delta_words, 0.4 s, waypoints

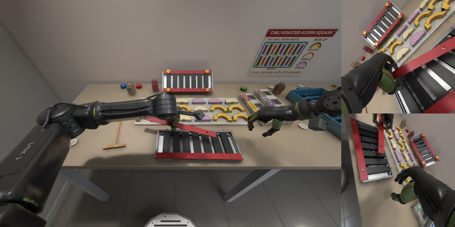R 360 403 316, -1 100 -2, -70 1 71, 35, tips 15 21 125, 24 72 125, 6 72 125, -10 41 66, -22 39 59. L 22 433 367, -1 100 -1, -23 -1 -97, 10, tips 18 -29 107, 18 -63 108, 6 -45 62, -10 -43 56, -22 -42 50. Base. Head 0 44. Camera 513, 0 70 72, 100 0 0

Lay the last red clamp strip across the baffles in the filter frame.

R right 0 tipaway 0 close 1t500499500i500501500m500500500r500500500l500500500 L right 67 down 9 away 9 ccw 9 close 10t500493495i501507497m500500500r500500500l501500500 B500500500 E503500
